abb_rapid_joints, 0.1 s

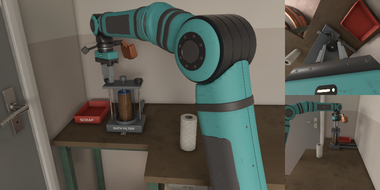R joints -1 12 79 0 90 80, 778 16 227, 0 0 -100, 98 20 0, 32. Camera -50 324 469, 81 -47 -35, -51 -86 -4
MoveAbsJ [-1.4,11.7,78.6,-0.2,89.5,80.1], vmax, fine, tool0;
g_MoveTo 32.3;

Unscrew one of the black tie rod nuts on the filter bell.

MoveAbsJ [-1.3,11.5,78.9,0.3,89.2,42.1], vmax, fine, tool0;
g_MoveTo 22.4;
